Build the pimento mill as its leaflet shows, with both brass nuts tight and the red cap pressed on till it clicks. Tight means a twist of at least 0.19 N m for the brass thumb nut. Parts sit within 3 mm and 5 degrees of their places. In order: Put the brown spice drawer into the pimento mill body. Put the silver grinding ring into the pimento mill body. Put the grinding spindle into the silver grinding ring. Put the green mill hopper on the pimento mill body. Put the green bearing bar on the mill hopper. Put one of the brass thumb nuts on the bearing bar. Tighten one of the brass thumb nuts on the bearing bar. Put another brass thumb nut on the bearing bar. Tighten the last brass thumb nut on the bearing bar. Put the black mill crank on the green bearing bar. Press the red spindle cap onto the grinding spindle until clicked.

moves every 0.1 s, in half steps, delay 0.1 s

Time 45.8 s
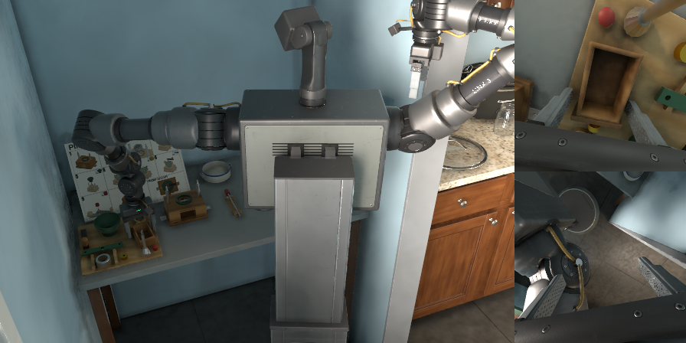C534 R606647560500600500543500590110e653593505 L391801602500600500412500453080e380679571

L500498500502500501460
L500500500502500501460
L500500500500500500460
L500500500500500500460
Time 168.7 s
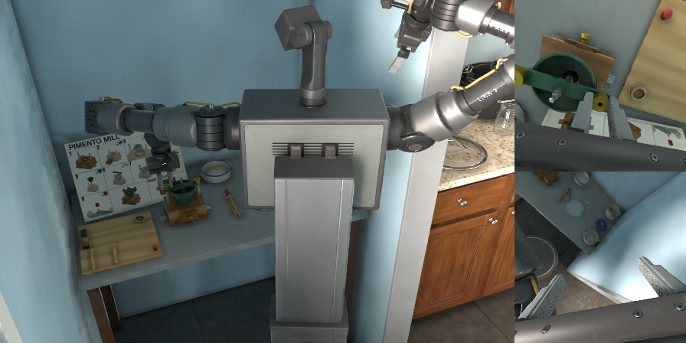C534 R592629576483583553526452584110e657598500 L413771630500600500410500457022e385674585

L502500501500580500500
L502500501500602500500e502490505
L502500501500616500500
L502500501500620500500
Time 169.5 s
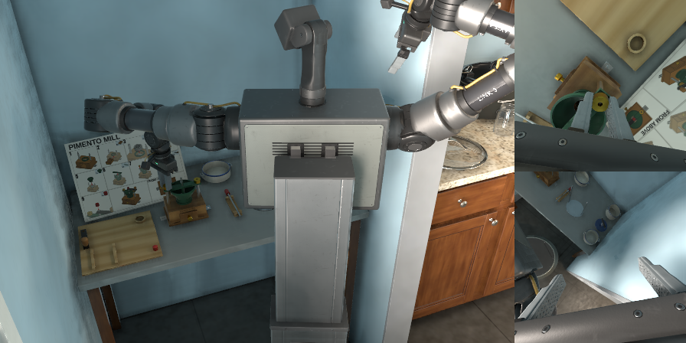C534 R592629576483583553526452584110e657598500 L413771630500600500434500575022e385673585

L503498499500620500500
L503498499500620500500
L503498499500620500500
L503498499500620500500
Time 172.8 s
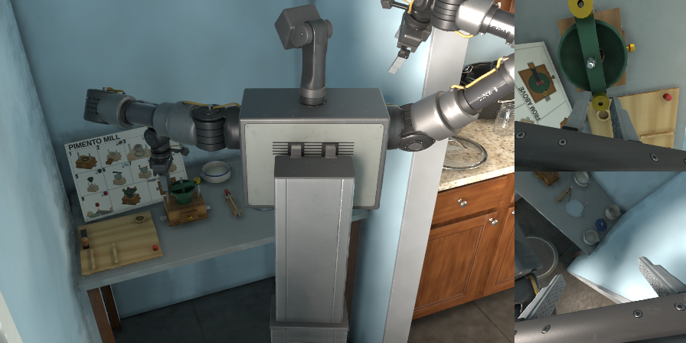C534 R593629576483583553526452584110e657598500 L413771630500600500513500401031e385668587

L500500500500380500500e501502503
L500500500500380500500
L502498501500382500500
L500500500500380500500
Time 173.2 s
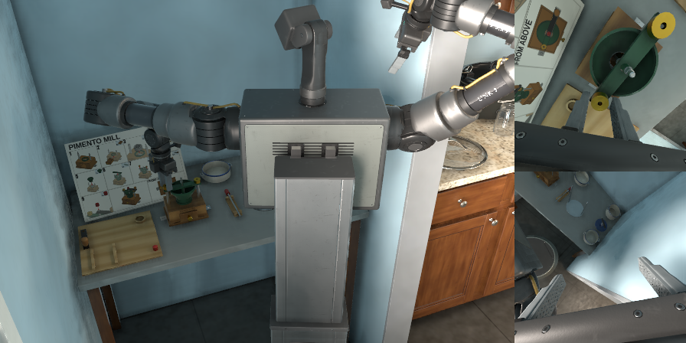C534 R593629576483583553526452584110e657598500 L413771630500600500574500433031e385669587

L500500500500380500500
L500500500500380500500
L500500500500380500500e500502500
L501500498500380500500
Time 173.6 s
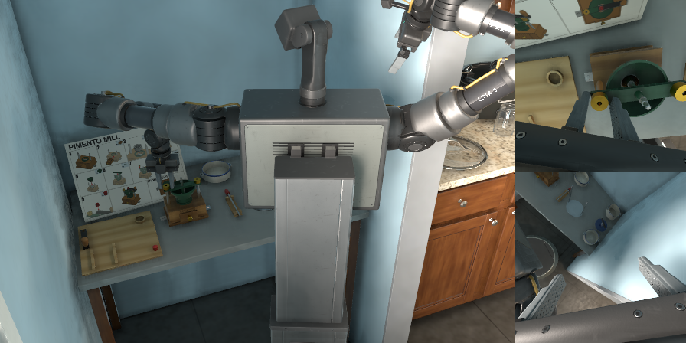C534 R593629576483583553527452584110e657598500 L413771630500600500600500509031e385670586

L500500500500380500500
L500500500500380500500
L500500500499380502500
L500500500500380500500e500500500
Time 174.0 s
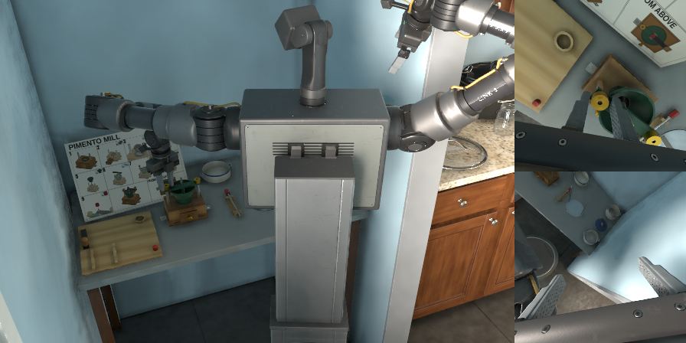C534 R593629576483583553526452584110e657598500 L413771630500600500561500579031e385671585

L500500500500380500500
L500500500500382500500
L500500500500382500500
L501500498500380500500
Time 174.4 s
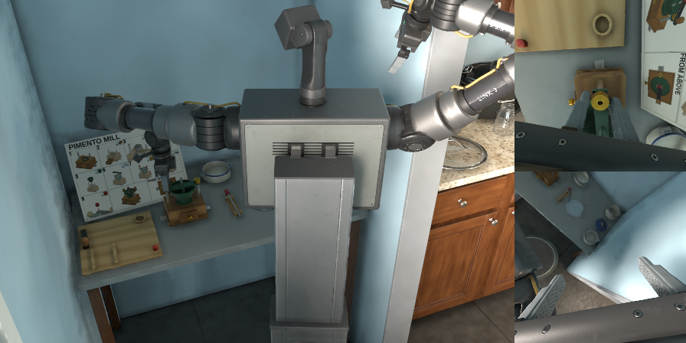C534 R593629576483583553526452584110e657598500 L413771630500600500484500599031e385672585

L500498500500380500500
L500500500500380500500e500500500
L500500500500378500500
L501500498500380500500
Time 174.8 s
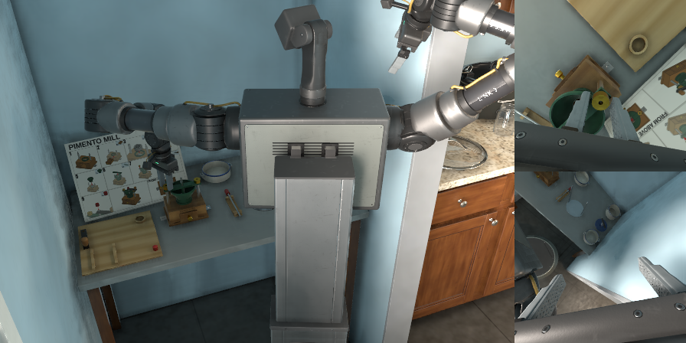C534 R593629576483583553526452584110e657598500 L413771630500600500417500556031e385673585

L500500500500384500500
L500500500500394500500
L500500500501412498469
L500500500501446498500
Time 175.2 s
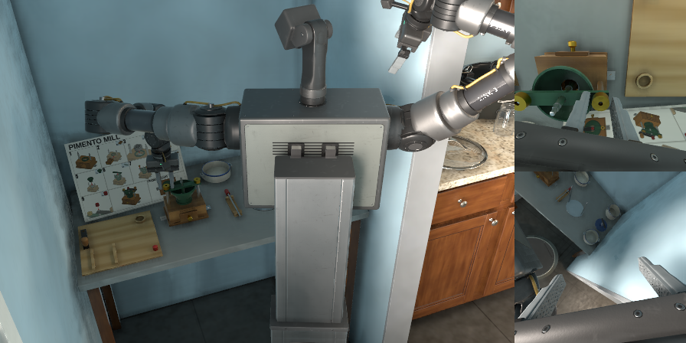C534 R593629576483583553526452584110e657598500 L413771630500600500402500480031e385674585

hold
L502500501500496500500
L502500501500506500500
L502500501500532500500e502492505
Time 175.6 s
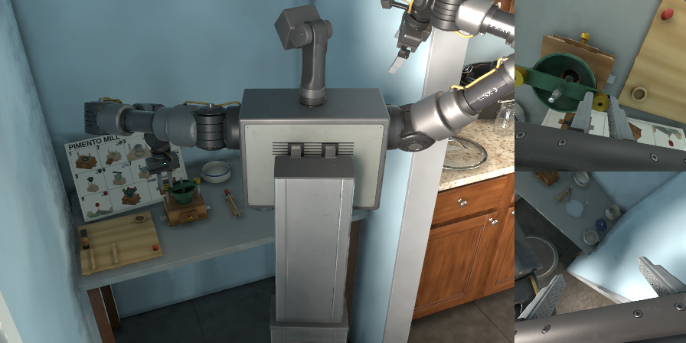C534 R593629576483583553526452584110e657598500 L413771630500600500410500457023e384675584

L502500501500564500500
L502500501500594500500
L502500501500610500500
L502500501500620500500
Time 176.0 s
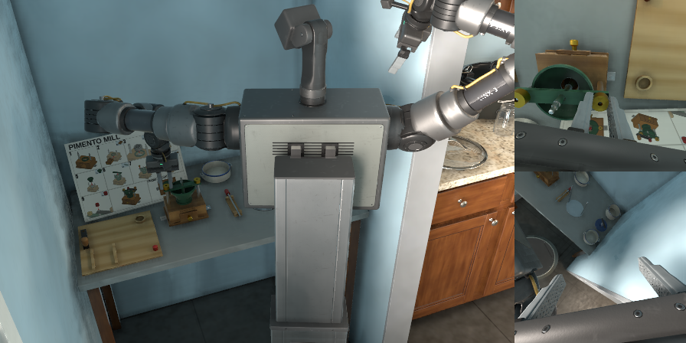C534 R593629576483583553526452584110e657598500 L413771630500600500400500493022e385674584

L502500501500620500500
L502500501500622500500e502492505
L502500501500620500500
L502500501500622500500
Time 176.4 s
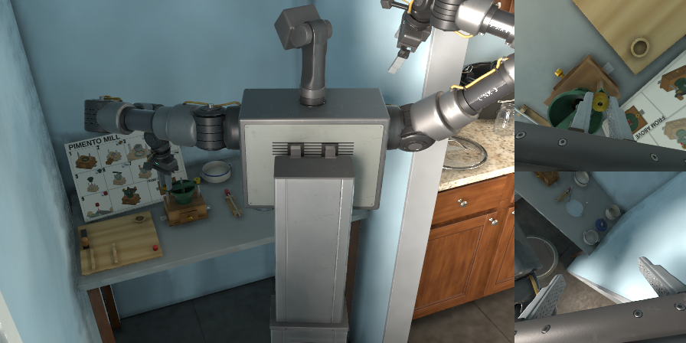C534 R592629576483583553526452584110e657598500 L413771630500600500434500575022e385673585

L502500501500620500500
L503500499500622500500
L503500499500620500500e502490505
L503500499500620500500
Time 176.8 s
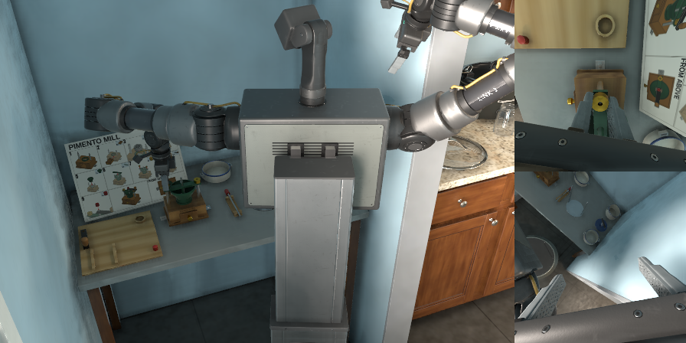C534 R592629576483583553526452584110e657598500 L413771630500600500499500600022e385672585

L503500499500620500500
L503500499500622500500
L503500499500622500500
L503500499500620500500
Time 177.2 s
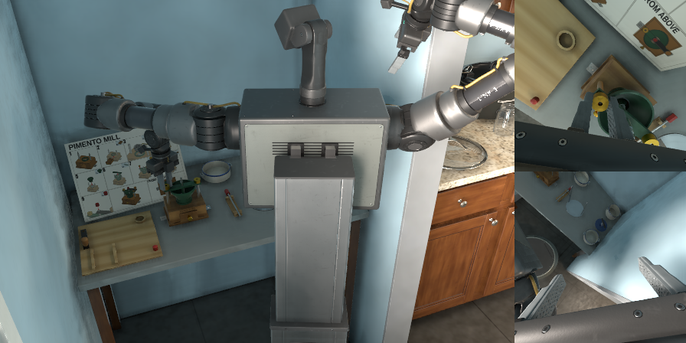C534 R592629576483583553526452584110e657598500 L413771630500600500579500561022e385671586

L503500499500622500500e502490505
L503500499500622500500
L503500499500622500500
L503500499500620500500
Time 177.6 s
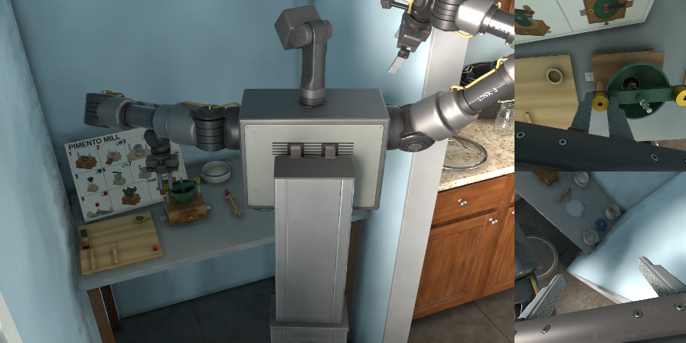C534 R593629576483583553526452584110e657598500 L413771630500600500600500493022e385670587

L501500498500622500500
L501500498500622500500e501490503
L501498498500620500500
L501498498500620500500
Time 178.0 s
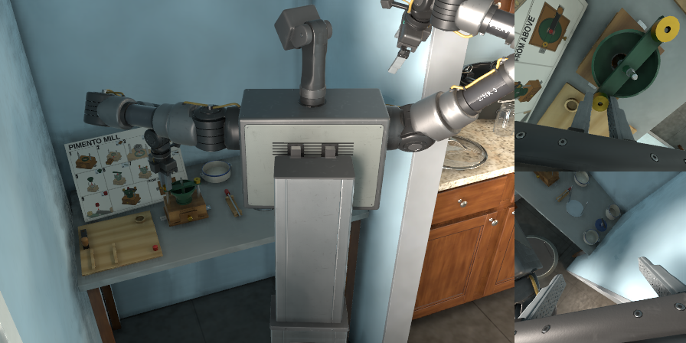C534 R593629576483583553527452584110e657598500 L413771630500600500563500422022e385669587

L500498500500616500500
L500498500500606500500
L500498500500588500500
L500498500500554500500
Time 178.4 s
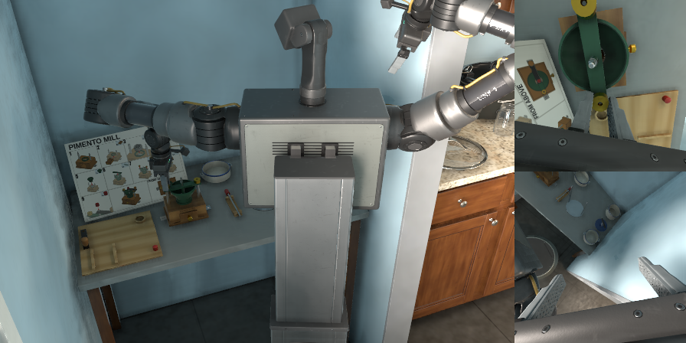C534 R593629576483583553526452584110e657598500 L413771630500600500482500402022e386668587

hold
hold
hold
L500498500500500500510
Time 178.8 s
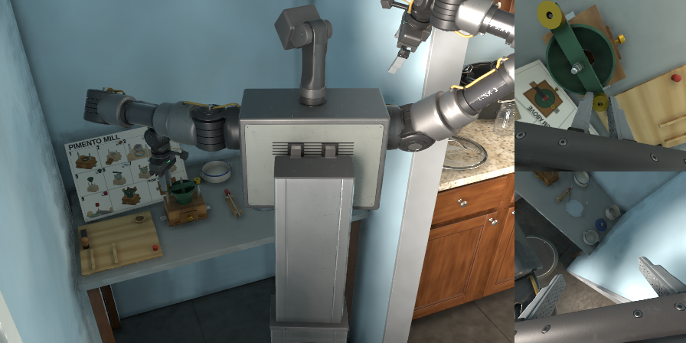C534 R593629576483583553526452584110e657598500 L413771630500600500466500406022e386668587

L500498500500500500509
hold
hold
L500500500500482500500e501496503
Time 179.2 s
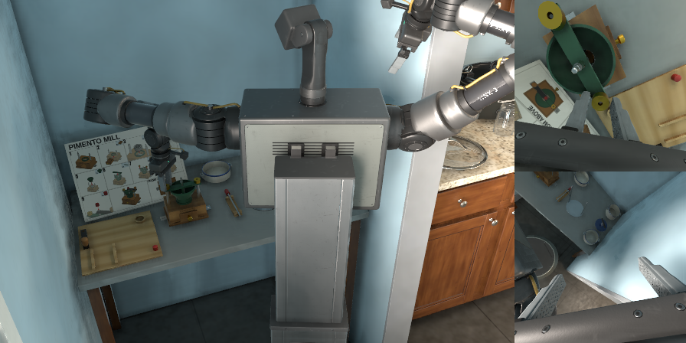C534 R593629576483583553526452584110e657598500 L413771630500600500466500406031e386668587

L500500500500452500500
L501500498500420500500
L501500498500396500500
L500500500500384500500
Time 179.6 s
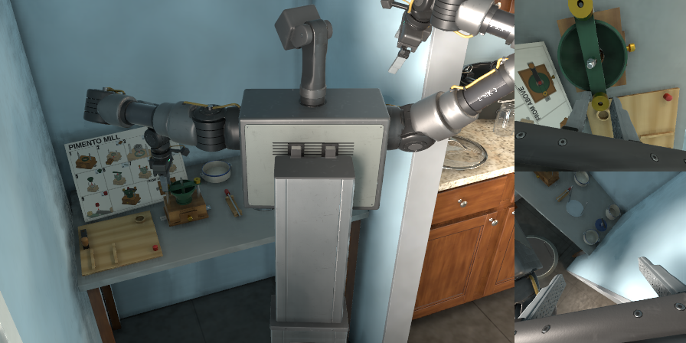C534 R593629576483583553526452584110e657598500 L413771630500600500503500400031e386668587

L499500502500380500500e500504500
L500500500500380500500
L500500500500380500500
L501500498500378500500
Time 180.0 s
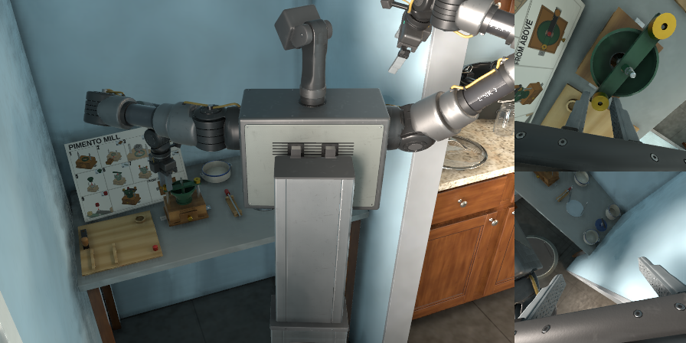C534 R593629576483583553526452584110e657598500 L413771630500600500575500434031e385669587

L500500500500380500500e500502500
L502500501500380500500
L502500501500378500500
L500500500500378500500
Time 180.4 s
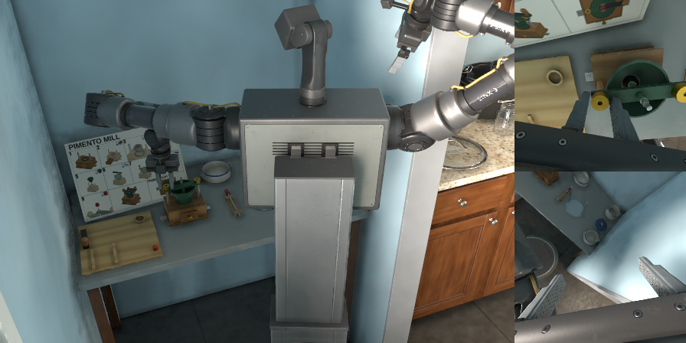C534 R593629576483583553526452584110e657598500 L413771630500600500598500520031e385670586

L498500499500378500500
L500500500500380500500e500502500
L501500498500380500500
L502498501500380500500
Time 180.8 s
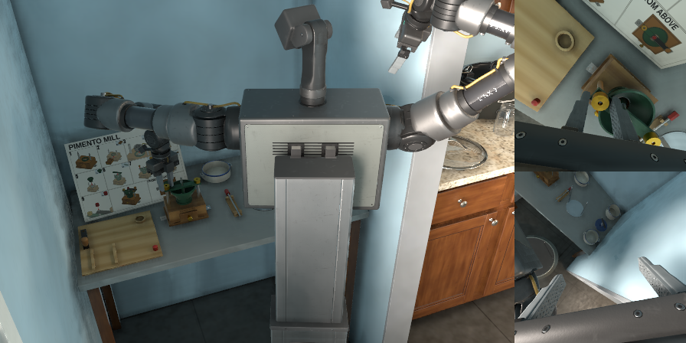C534 R593629576483583553526452584110e657598500 L413771630500600500560500580031e385671586

L500500500500378500500
L500500500500378500500
L499500497500380500500e500500500
L500500500500380500500
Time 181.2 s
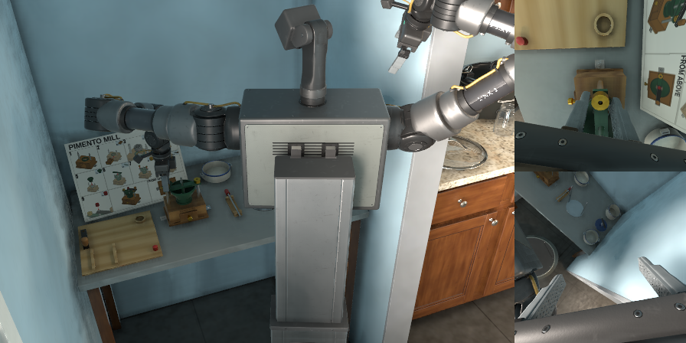C534 R593629576483583553526452584110e657598500 L413771630500600500471500596031e385672585

L500500500500380500500
L500500500498386499500
L500500500500398500500
L500500500500428500469
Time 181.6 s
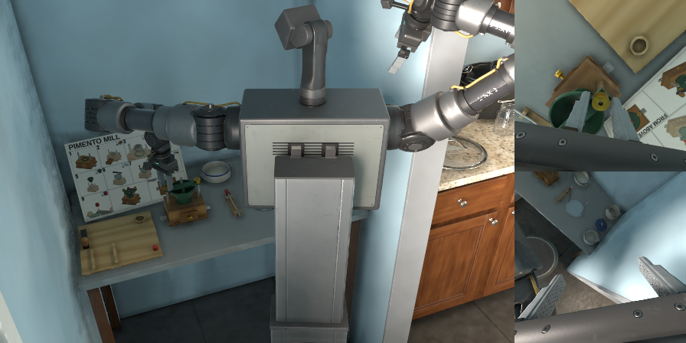C534 R593629576483583553526452584110e657598500 L413771630500600500413500549031e385673585

L500500500500464500500
hold
L503500499500498500500
L503500499500516500500
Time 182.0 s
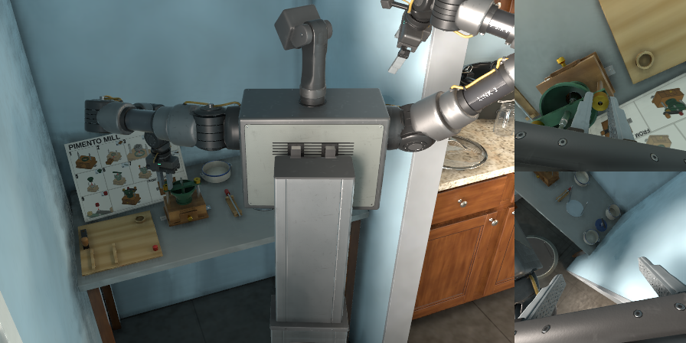C534 R593629576483583553526452584110e657598500 L413771630500600500406500534023e385674585

L503500499500544500500
L501500498500574500500e501494503
L501500498500596500500
L501500498500608500500
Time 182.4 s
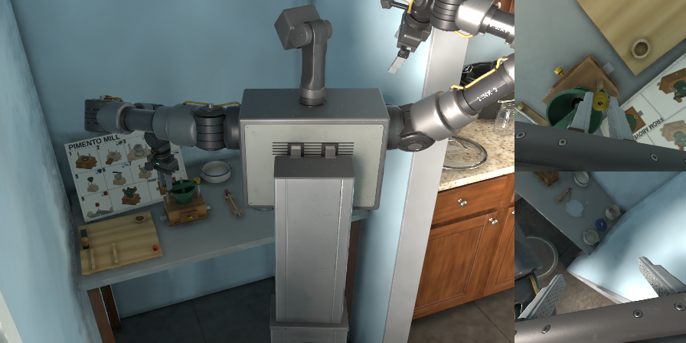C534 R593629576483583553526452584110e657598500 L413771630500600500423500563022e385673585

L501500498500610500500
L501500498500610500500
L500500500500612500500e502490505
L502500501500612500500
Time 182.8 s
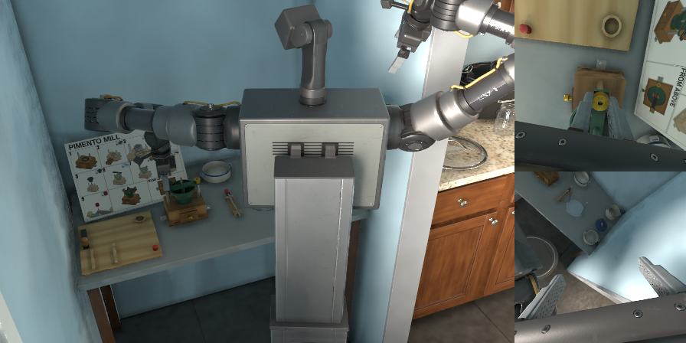C534 R593629576483583553526452584110e657598500 L413771630500600500486500599022e385673585

L502500501500612500500
L502500501500610500500
L500500500500610500500
L502500501500610500500
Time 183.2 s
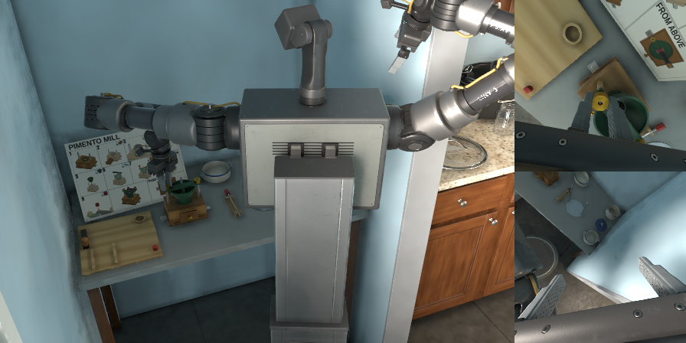C534 R592629576483583553526452584110e657598500 L413771630500600500566500575022e385671586

L502500501500610500500e502490505
L502500501500610500500
L502500501500610500500
L502500501500610500500
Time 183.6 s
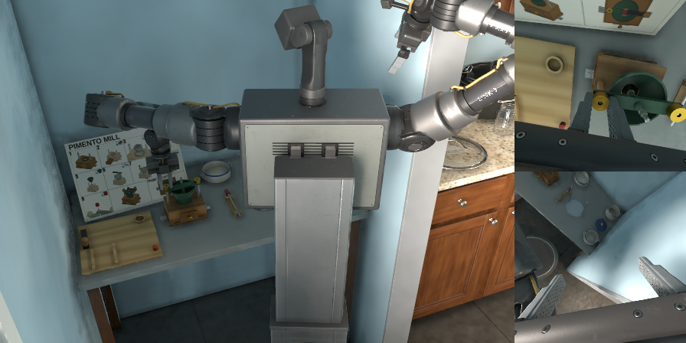C534 R592629576483583553526452584110e657598500 L413771630500600500599500510022e385670586

L502500501500612500500
L502500501500604500500
L502500501500592500500e501492503
L502500501500568500500
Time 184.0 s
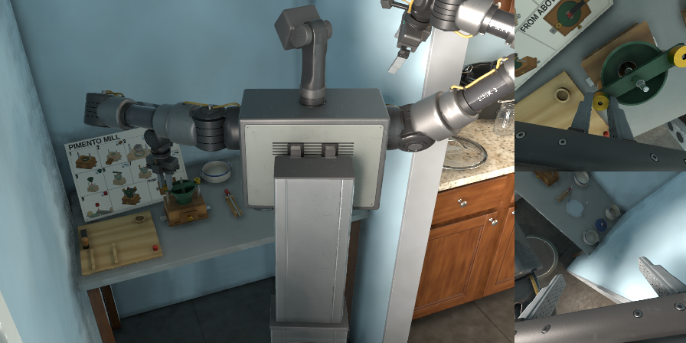C534 R592629576483583553526452584110e657598500 L413771630500600500583500444023e385669587

L503500499500538500500
L501500498
hold
hold
